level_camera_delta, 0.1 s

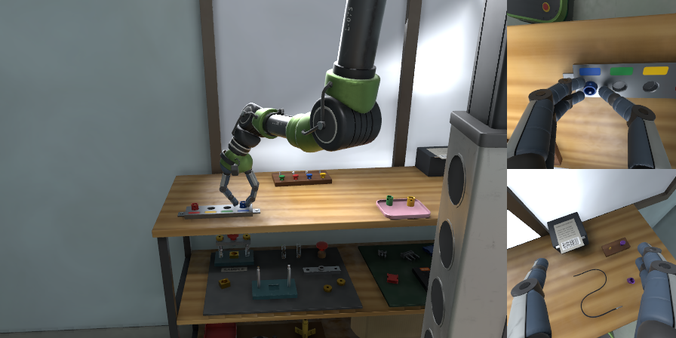R 676 292 1115, 19 71 68, 96 0 -27, 126, tips 0 -75 146, 12 74 147, -12 74 147. L -48 459 1014, 9 100 -3, -99 9 10, 19, tips 0 19 145, 12 -18 147, -12 -17 147. Base. Camera 494, -1 34 94, 100 3 0

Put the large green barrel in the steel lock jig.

R500500500 L511466505503504502505t500502500i500498500m500497500 B500500500
